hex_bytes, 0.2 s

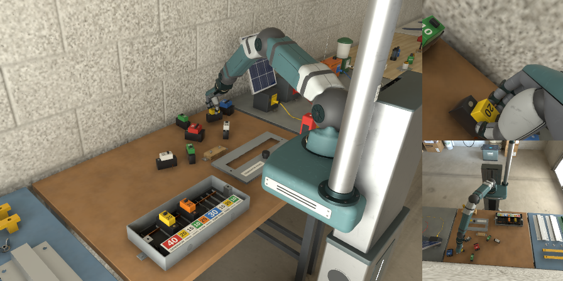R 28 725 1524, 12 99 8, -56 0 83, 19, tips 16 31 123, 21 64 125, 4 64 125. Base. Camera 1588, 1 50 86, 100 -2 0

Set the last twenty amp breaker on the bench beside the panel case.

7EC7D15EF7FF7FB7E7F658008127FE7FB7E07F28097ED7FC800800800
